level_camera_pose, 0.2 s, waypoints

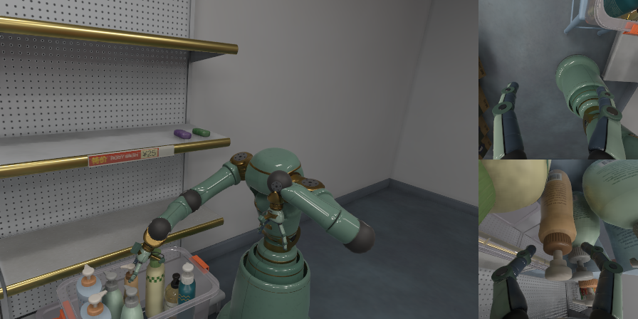R -272 665 869, -46 88 -9, 20 0 -98, 50, tips 0 -31 96, 0 30 97. L 137 487 833, 0 100 0, -66 0 75, 83, tips 0 50 96, 0 -49 97. Camera 1325, 3 30 95, 100 -9 0
R432666467454588491520500402050t500500500i500500500 L534622458500600500434500575083t500500500i500500500

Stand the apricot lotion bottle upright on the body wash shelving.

R432667467454588491519500402050i500499500
